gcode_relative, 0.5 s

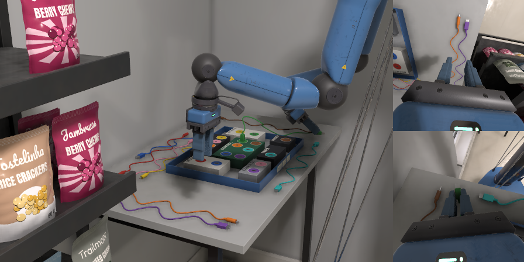R 274 -337 838, -67 -24 -70, -36 93 2, 14. L 428 406 989, 5 2 -100, 9 100 3, 32. Base. Camera -52 1526 1468, 38 -86 -33, -92 -40 -1

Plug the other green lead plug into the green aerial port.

T1 G91 G1 X63.4 Y34.1 Z49.1 A19.0 B-16.7 C10.6 S0.0
